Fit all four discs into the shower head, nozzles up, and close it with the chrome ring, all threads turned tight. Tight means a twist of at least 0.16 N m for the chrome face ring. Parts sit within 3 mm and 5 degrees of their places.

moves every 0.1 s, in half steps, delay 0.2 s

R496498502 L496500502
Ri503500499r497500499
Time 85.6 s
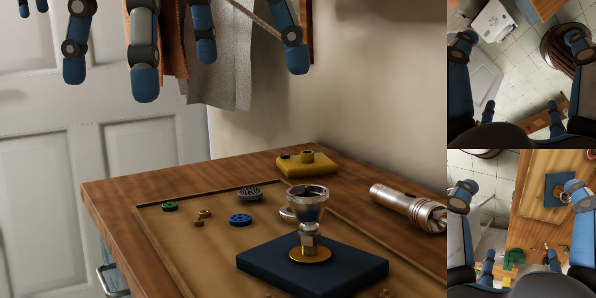C515 R489519394500600500598500481195t500390679i609500679m500609679r391500679e433461307 L398504577507600498546495411195t500610679i610500679m500390679r390500679e441436488

Ri513500494r487500494
Ri523500489r477500489
Ri530500482r470500482
Ri521500487r479500487
Ri514500489r486500489
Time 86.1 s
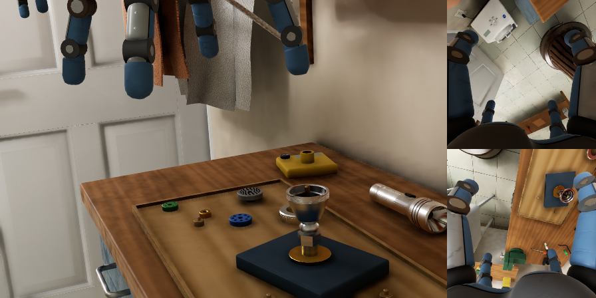C515 R489519394500600500598500481195t500390679i627500671m500609679r373500671e433461307 L398504577507600498546495411195t500610679i610500679m500390679r390500679e441436488

Ri506500495r494500495
hold
hold
R497502510t500506500m500494500
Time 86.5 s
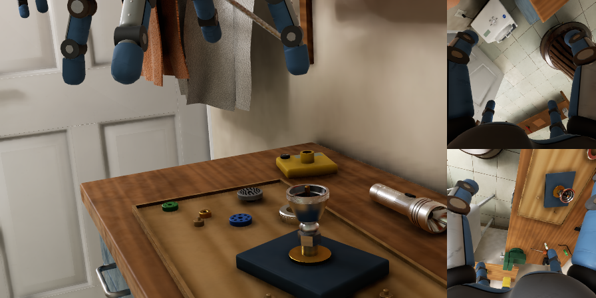C515 R489519394500600500598500481195t500390679i646500658m500609679r354500658e433461307 L398504577507600498546495411195t500610679i610500679m500390679r390500679e441436488

R498510526t500512500m500489500
R497518540500496498500t500511500m500489500 L498500502
R495520546502488494500t500509500m500489500
R494522551501480492500t500506500m500489500
R494524555503474488500t500505500m500489500e522518522
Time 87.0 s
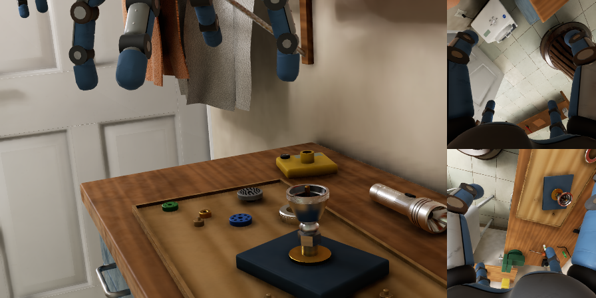C515 R489521399500600500598500482177t500401679i646500658m500599679r354500658e436463310 L398504577507600498546495411195t500610679i610500679m500390679r390500679e441436488

R494524555503470486500t500505500m500489500e517516517
R494522549501466486500t500507500m500489500e517516519
R493520547501466486500t500508500m500489500e515518517
R495520544501468486500t500508500m500489500e513514513
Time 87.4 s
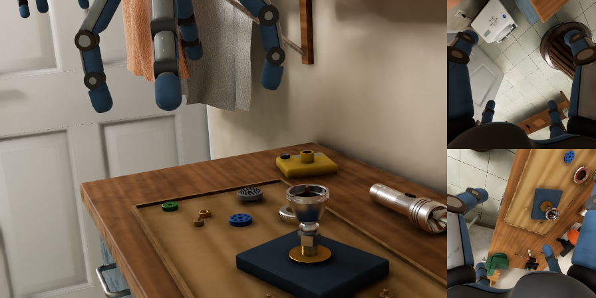C515 R489527410508600503600492500156t500409679i646500658m500585679r354500658e440466314 L398504577507600498546495411195t500610679i610500679m500390679r390500679e441436487

R495520540499466486500t500508500m500489500
R495518540499466486500t500508500m500488500
R495516538499468488500t500508500m500488500
R495518536497468488500t500508500m500488500
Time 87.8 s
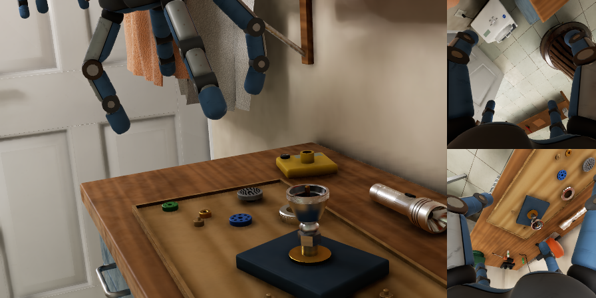C515 R489532419518598505595482526132t500420679i646500658m500572679r354500658e444469317 L398505577507600498546495411195t500610679i610500679m500390679r390500679e441436487

R495516538495466486500t500509500m500487500
R495516538493466488500t500511500m500487500
R495516536493466488500t500512500m500487497e518496523
R495518536493468490500t500512500m500487491e520494527
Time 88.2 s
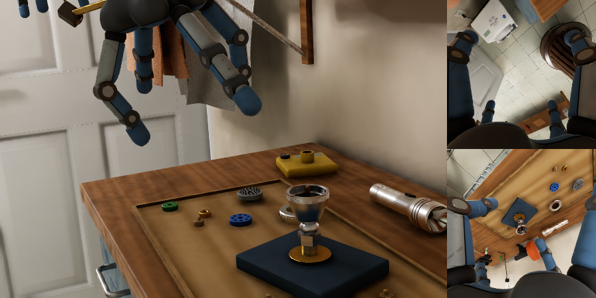C515 R489536428525596509583474550107t500430679i646500658m500557679r354500658e447471321 L398504577507600498546495411195t500610679i610500679m500390679r390500679e441436487

R497518536491468493500t500513500m500489489e522494528
R497518536492466495500t500513498m500489487
R497514536492466495500t500513493m500488492
R495518536490466497500t500512489m500489496
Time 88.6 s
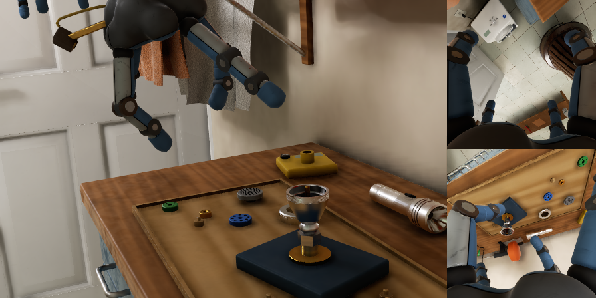C515 R489540436529595510565473571073t500446679i646500658m500539671r354500658e451470327 L398505577507600498546495411195t500610679i610500679m500390679r390500679e441436487

R497516536490466497500t500510488m500493499
R497516536490466495500t500512491m500496500
R495518536490466497500t500509495m500498500
R497518538490466499500t500507498e523488542
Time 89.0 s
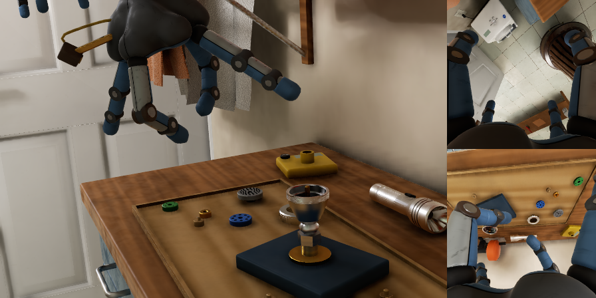C515 R489544444529595510543477587044t500463668i646500658m500527663r354500658e456469334 L398504577507600498546495411195t500610679i610500679m500390679r390500679e441436487

R499518538488468501500t500504499e525486544
R497518538488468503500t500494502i499500501m500497498r501500501
R497518538488466505500t500498499i496500503m500490494r503500503
R499518538488466507500t500503499i500500499m500501500r500500499
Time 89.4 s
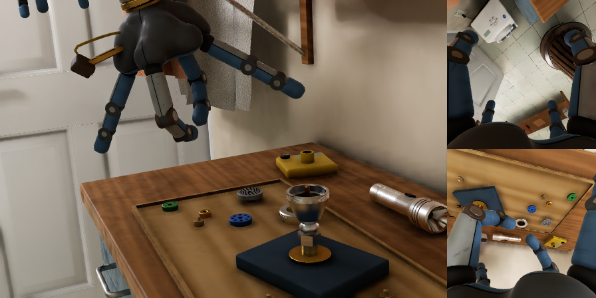C515 R488549452528596509519485597032t500473663i646500658m500525663r354500658e461466343 L398505577507600498546495411195t500610679i610500679m500390679r390500679e441436487

R497522538491468509500t500506499i501500499m500503502r499500499
R497524540491468511500m500505503e518506553
R497526542491468511500i501500499e518508557
R497530544491468511500e519510563
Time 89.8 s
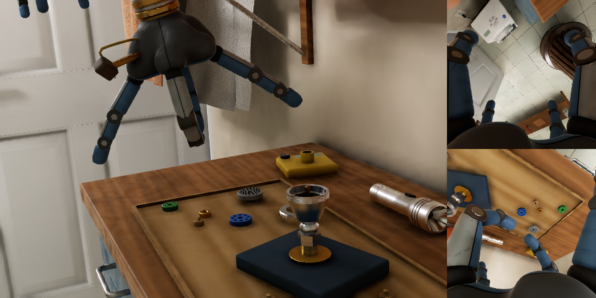C515 R488554460520598507494494600029t500474663i645500658m500523662r355500658e465467353 L398504577507600498546495411195t500610679i610500679m500390679r390500679e441436487

R497538544491470513500
R499536544493470513500
R499544540495478512500
R498556532495490512500
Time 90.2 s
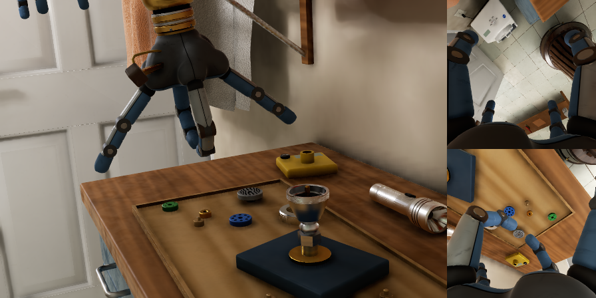C515 R488561469509599503470500595029t500475663i645500658m500524663r354500657e469469366 L398505577507600498546495411195t500610679i610500679m500390679r390500679e441436487

R497552520497498508500
R497540508e499524520
R498524500
R498508498
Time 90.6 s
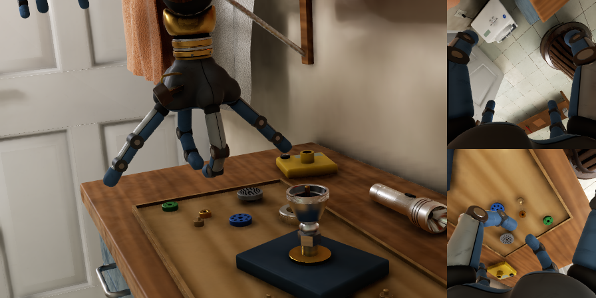C515 R488571476500600500460500592029t500475663i646500657m500524663r354500657e470477377 L398505577507600498546495411195t500610679i610500679m500390679r390500679e441436487

hold
hold
hold
hold
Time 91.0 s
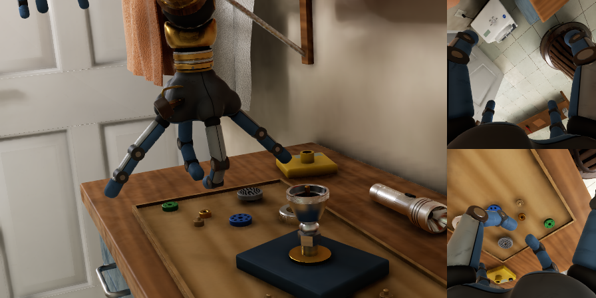C515 R487576477500600500460500592029t500475663i646500657m500524663r354500657e470478377 L398505577507600498546495411195t500610679i610500679m500390679r390500679e441435487

hold
R496496498
hold
hold
R498500500
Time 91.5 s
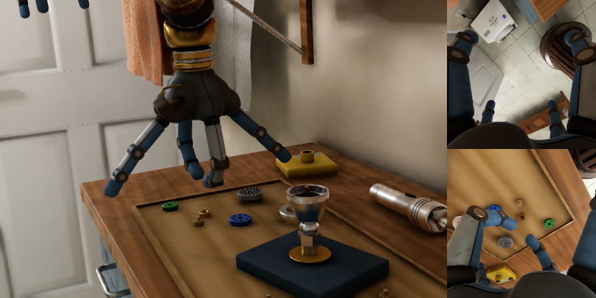C515 R487575477500600500460500592029t500475663i646500657m500524663r354500657e470478377 L398505577507600498546495411195t500610679i610500679m500390679r390500679e441435487

R498508498
R498518498
R498528496
R496532498
R496536498
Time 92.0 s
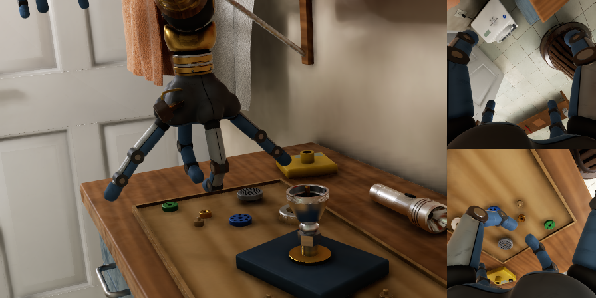C515 R487577476500600500460500592029t500475663i646500657m500524663r354500657e470480377 L398505577507600498546495411195t500610679i610500679m500390679r390500679e441435487

R498536498e499520512
R498532498500500500500e499516510
R498524500
R498518500
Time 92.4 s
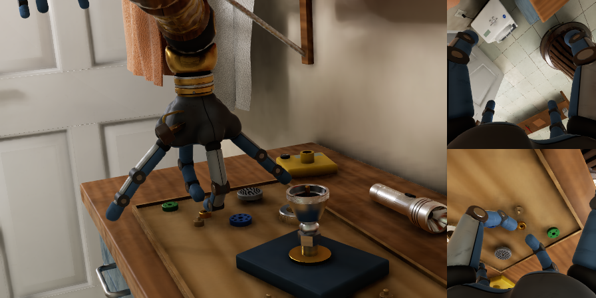C515 R487586476500600500460500592029t500475663i646500657m500524663r354500657e470484378 L398505577507600498546495411195t500610679i610500679m500390679r390500679e441436487

R498514500
hold
hold
hold
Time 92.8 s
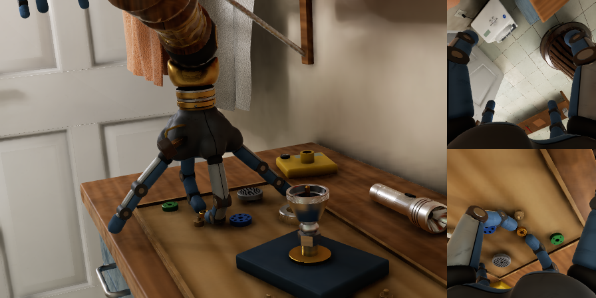C515 R487590476500600500460500592029t500475662i646500657m500524662r354500657e469486379 L398504577507600498546495411195t500610679i610500679m500390679r390500679e441435487

R496498498t500500501
R496492498m500501501
R496490498
hold
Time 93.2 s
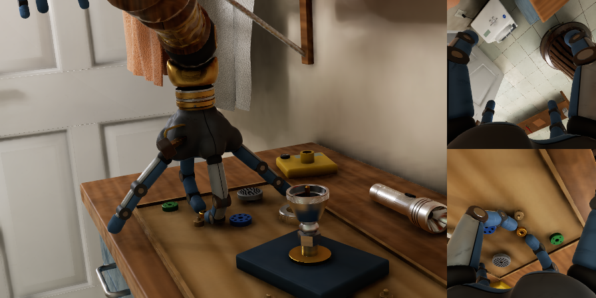C515 R487589476500600500460500592029t500476663i646500657m500525663r354500657e469486378 L399505577507600498546495411195t500610679i610500679m500390679r390500679e441436487

hold
hold
Rt500503500m500497500
Rt500505500m500495500
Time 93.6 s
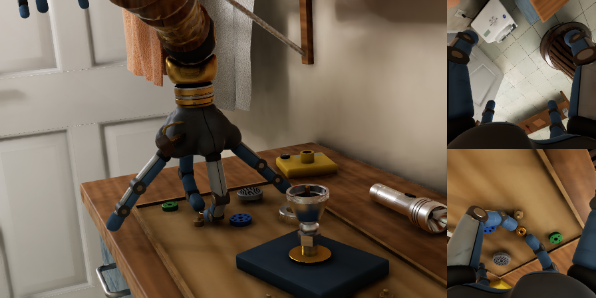C515 R487588476500600500460500592030t500475663i646500657m500525663r354500657e469486378 L398505577507600498546495411195t500610679i610500679m500390679r390500679e441436487

Rt500505500m500495500
Rt500505500m500494500
Rt500505500m500494500
Rt500505500m500494500
Rt500505500m500494500
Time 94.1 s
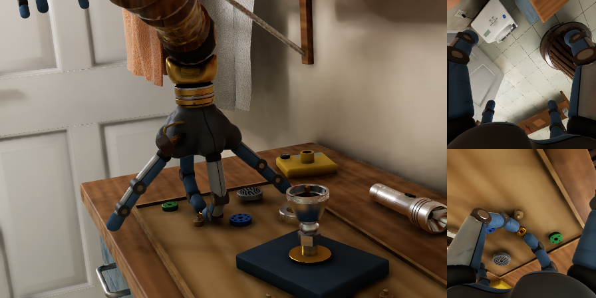C515 R487589476500600500460500592019t500481663i646500657m500520663r354500657e469486378 L398505577507600498546495411195t500610679i610500679m500390679r390500679e441436487

Rt500502498i499500501m500497497r502500501
Ri496500503m500496496r505500504
R500492500i495500504r508500506
R500478498i495500504m500497498
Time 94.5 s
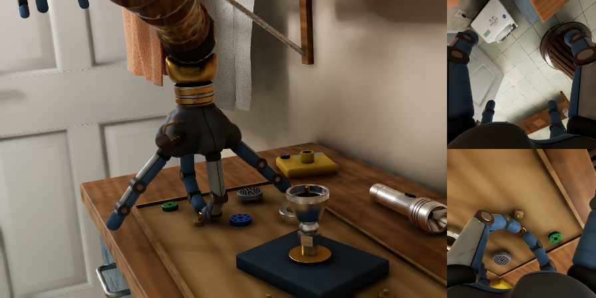C515 R487588476500600500460500592012t500485664i646500657m500516665r355500658e469486378 L398505577507600498546495411195t500610679i610500679m500390679r390500679e441436487

R501462492502498496500i496500503r506500505
R505452486503498492500i496500503r505500504e502466478
R514444473505498486500i496500503r505500504
R521440460508496479500
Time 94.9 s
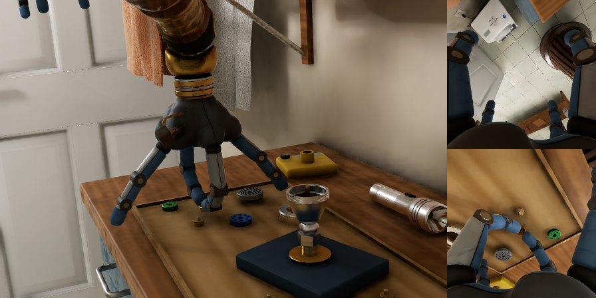C515 R487585476500600500460500592012t500484663i641500661m500516663r362500664e469484376 L399505577507600498546495411195t500610679i610500679m500390679r390500679e441436487

R528442448510494473500i497500503m500498498r503500502
R534448439510494471500e482460423
R537452433508494475500i496500503
R543456427505492482500
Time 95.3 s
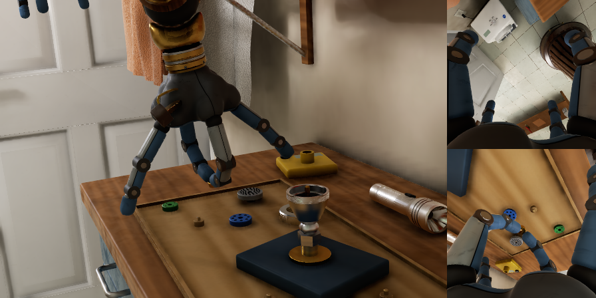C515 R493572467516598507457501590012t500484663i636500665m500516663r367500668e468474363 L398505577507600498546495411195t500610679i610500679m500390679r390500679e441435488

R548460422499492492500
R550464422496492502500e476464448 Le500502496
R553470424491492515500e486464469 Le500502496
R551474428488494525500e495474492
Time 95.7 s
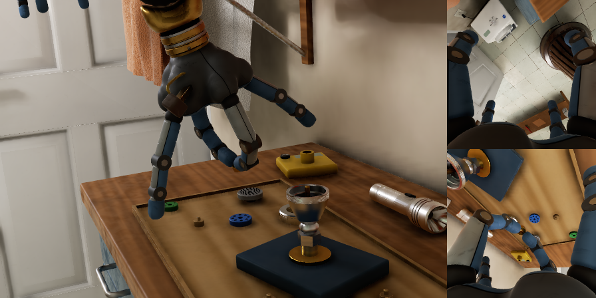C515 R503562452529595512452504588012t500484663i633500668m500516663r368500669e462466345 L398504577507600498546495411195t500610679i610500679m500390679r390500679e441436487

R547478434486496529500e502486506
R544482439488496527500e507492516
R538488445490498523500
R533492453491500517500
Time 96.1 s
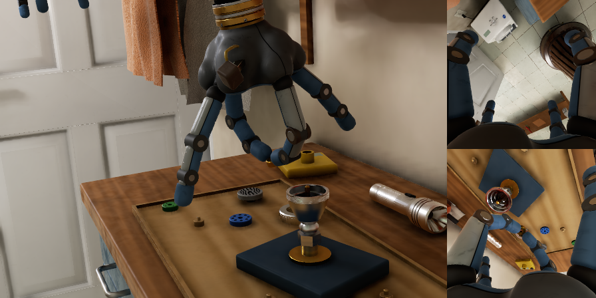C515 R514557435513599505447502585012t500484663i633500668m500516663r368500669e460460341 L398504577507600498546495411195t500610679i610500679m500390679r390500679e441435487

R522500466495500508500
R512508477
R505506488
hold
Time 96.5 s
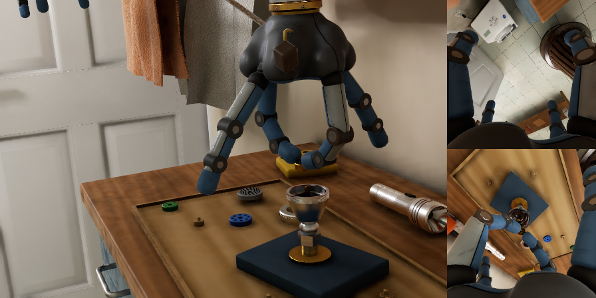C515 R521555424500600500446500584012t500484663i633500668m500516663r368500669e460460342 L399504577507600498546495411195t500610679i610500679m500390679r390500679e441435487

hold
hold
hold
hold
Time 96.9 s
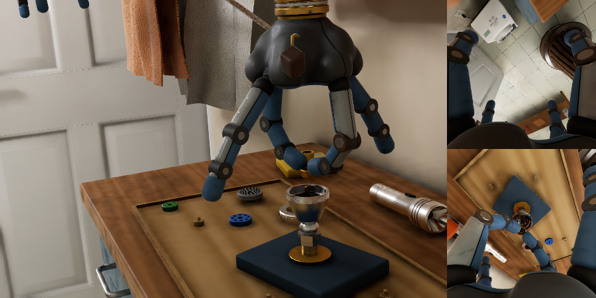C515 R522556423500600500446500584012t500484663i633500668m500516663r368500669e460461342 L398504577507600498546495411195t500610679i610500679m500390679r390500679e441435487

R496498504
hold
hold
hold
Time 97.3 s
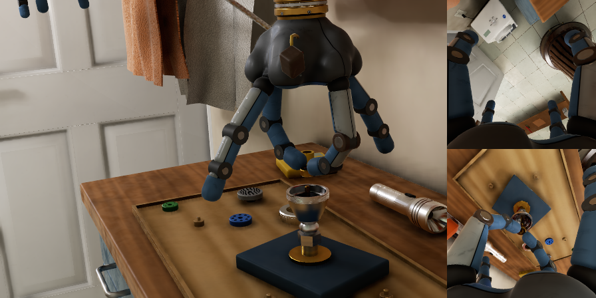C515 R522556423500600500446500584012t500484663i633500668m500516663r368500669e460461342 L398504577507600498546495411195t500610679i610500679m500390679r390500679e441435487

R496506500
R496514500e505508508
R496520500e505514508
R496520500502500500500e505518508
R496518500e502518504
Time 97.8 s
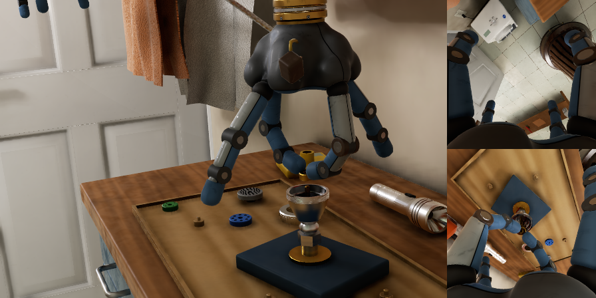C515 R521558423500600500446500584012t500484663i633500668m500516663r368500669e460462342 L398504577507600498546495411195t500610679i610500679m500390679r390500679e441435487

R498512502500500500500e505512510
hold
R496500502
hold
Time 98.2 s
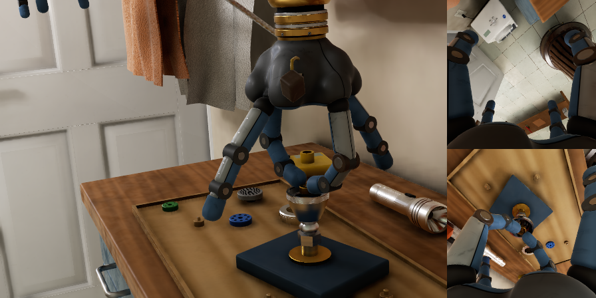C515 R521562423500600500446500584012t500484663i633500668m500516663r368500669e461464342 L399504577507600498546495411195t500610679i610500679m500390679r390500679e441435487

hold
Ri499500501m500499500
Rt500501500i499500500
Rt500499500i500500499m500501500
Rt500498500i501500499m500502500
Rt500497500m500503500
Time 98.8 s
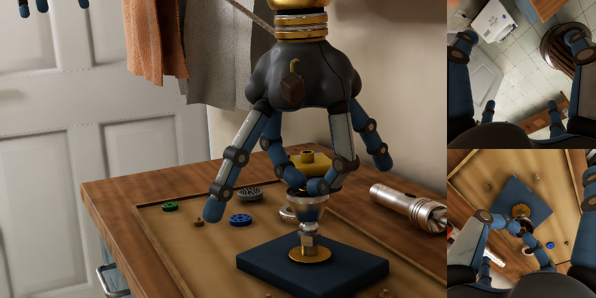C515 R521563423500600500446500584012t500484663i632500668m500516663r368500669e461464342 L399504577507600498546495411195t500610679i610500679m500390679r390500679e441435487

Rt500497500i502500500m500503500r499500499
R498496500t500492500i507500496m500508500r493500495
Rt500490500i509500494m500510500r489500492
Ri508500493r489500492
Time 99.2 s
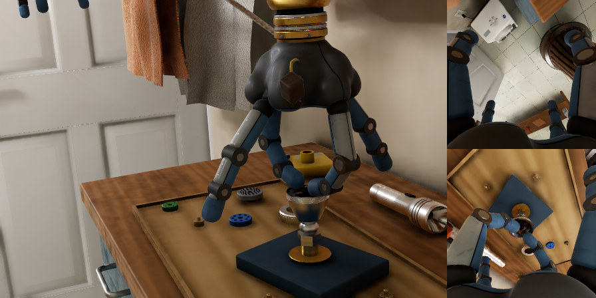C515 R521563423500600500446500584017t500481663i634500667m500518663r368500668e461464342 L398504577507600498546495411195t500610679i610500679m500390679r390500679e441435487

Ri505500495r493500494
Ri505500496r496500497
Ri503500498m500501500
Ri503500497r495500496
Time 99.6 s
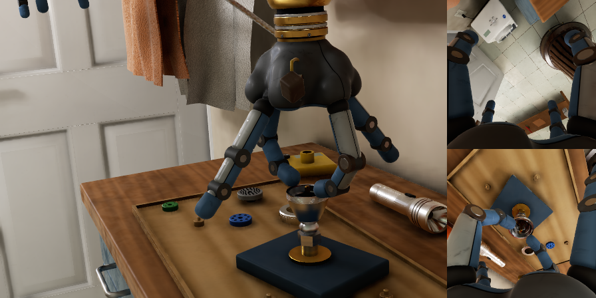C515 R521562423500600500446500584036t500471663i640500663m500528663r356500659e461464342 L398504577507600498546495411195t500610679i610500679m500390679r390500679e441435487

Ri504500497r496500497
R496494502r498500498
R493484509
R485474519
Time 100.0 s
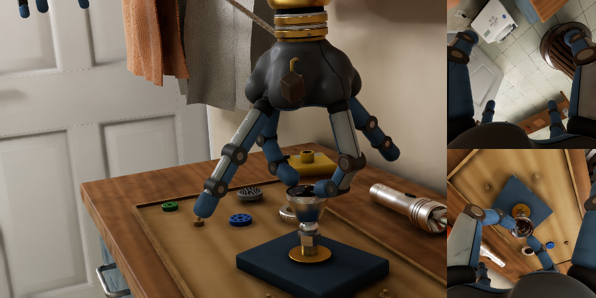C515 R521562423500600500446500584038t500471663i643500660m500528663r354500658e461464342 L398504577507600498546495411195t500610679i610500679m500390679r390500679e441435487

R469476536504500494500r498500498
R456482551505502488500e500486502
R447492564508502479500e500492500
R439500573512502475500e500502500
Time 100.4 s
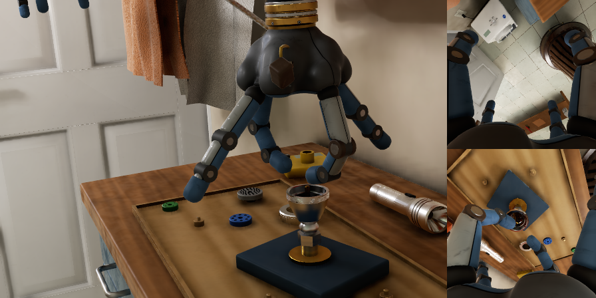C515 R518559427501600501446500584038t500471663i646500658m500528663r356500659e460462342 L399504577507600498546495411195t500610679i610500679m500390679r390500679e441435487

R435506575514504475500e502508504
R435510575514504475500
R436514579511504481500
R434518581507504489500
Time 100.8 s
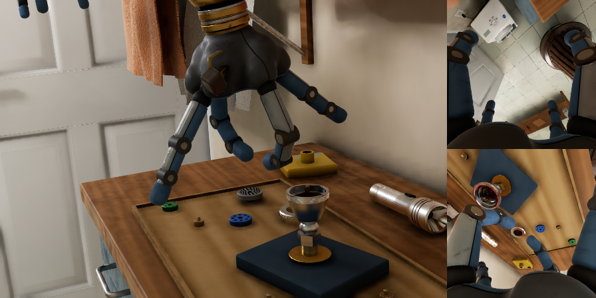C515 R507559442519598509449502586038t500471663i646500658m500528663r356500659e460460342 L398505577507600498546495411195t500610679i610500679m500390679r390500679e441435487

R436520581504504498500e527528564
R438522579498504506500e530520578
R442522579493504517500
R443524576490504525500
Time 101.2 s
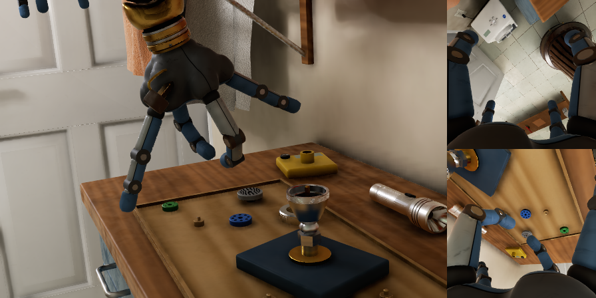C515 R493562460528595514452502587038t500471663i646500658m500528663r356500659e464466351 L398505577507600498546495411195t500610679i610500679m500390679r390500679e441435487

R445528572488502527500
R451532568488502527500e515532595
R456534559492502523500e508534584
R463534547493500517500e503534568
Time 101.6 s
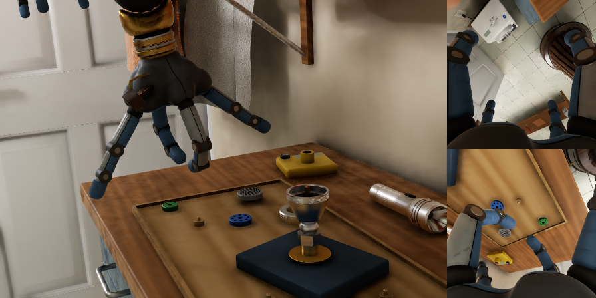C515 R481568476513599506454501589038t500471663i646500658m500529663r356500659e470472371 L398505577507600498546495411195t500610679i610500679m500390679r390500679e441435487

R474532530497500510500e501526544
R487526515e500520522
R494514504e499512508
Re498508502
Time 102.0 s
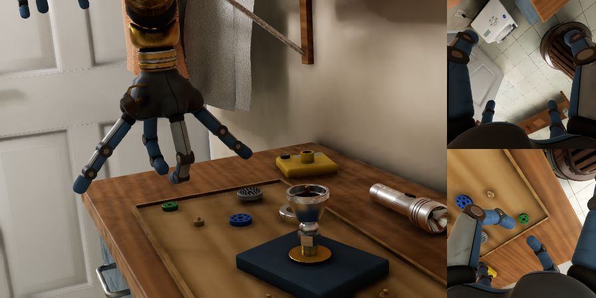C515 R473576487500600500455500589038t500471663i646500658m500529663r356500659e471478386 L398505577507600498546495411195t500610679i610500679m500390679r390500679e441435487

hold
hold
hold
hold
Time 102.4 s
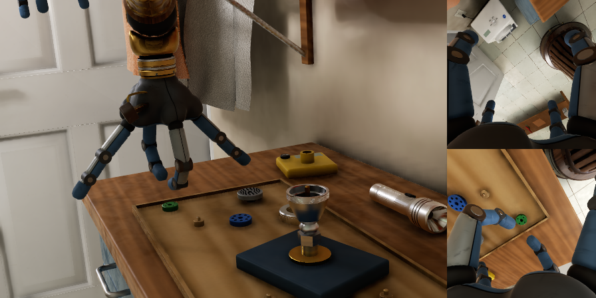C515 R472578487499600500455499589038t500471663i646500658m500529663r356500659e471479387 L398505577507600498546495411195t500610679i610500679m500390679r390500679e441435487

hold
R500498496
hold
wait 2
R496508500500490500500
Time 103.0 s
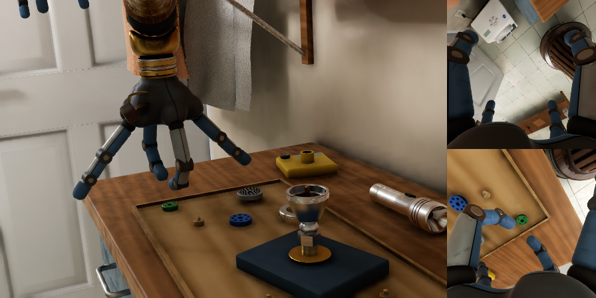C515 R472578487500600500455499589038t500471663i646500658m500529663r356500659e471479386 L398505577507600498546495411195t500610679i610500679m500390679r390500679e441435487

R496516500500480500500
R496520498500472498500
R498522498500470498500
R496524500500476500500
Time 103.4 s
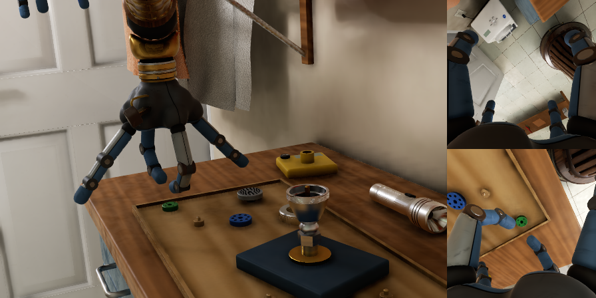C515 R472580487499600500448499586038t500471663i646500658m500529663r356500659e471480387 L398505577507600498546495411195t500610679i610500679m500390679r390500679e441435487

R496524500500486500500
R498522498500494500500
R500518498e499508508
hold
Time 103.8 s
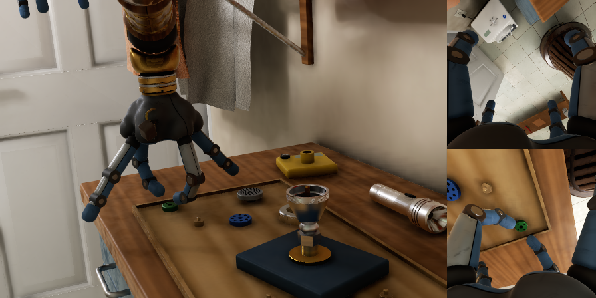C515 R472586487500600500434500575038t500471663i646500658m500529663r356500659e471483388 L398505577507600498546495411195t500610679i610500679m500390679r390500679e441435487

R498500500
hold
hold
Rt500503500m500498500r498500498
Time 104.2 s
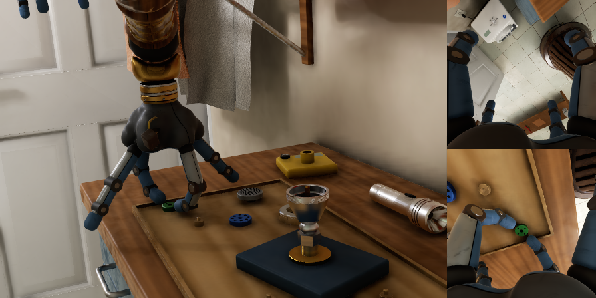C515 R472588487500600500433500575038t500471663i646500658m500529663r356500659e470484389 L398505577507600498546495411195t500610679i610500679m500390679r390500679e441435487

Rt500505500m500495500
Rt500505500
Rt500505500m500495500
Rt500505500m500495500
Rt500505500m500495500
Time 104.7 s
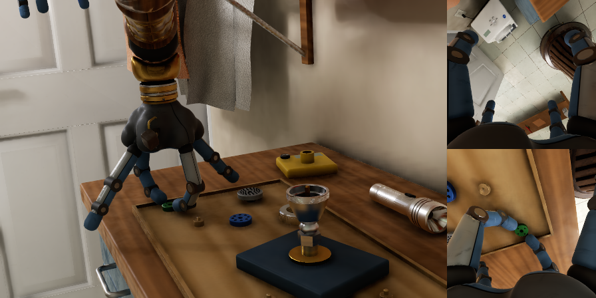C515 R472588487500600500433500575028t500476663i646500658m500524663r357500660e470484389 L398505577507600498546495411195t500610679i610500679m500390679r390500679e441435487

Rt500505500m500495500
Rt500501500m500499500
Rt500502498i497500502m500496497r499500499
Ri493500506r502500501
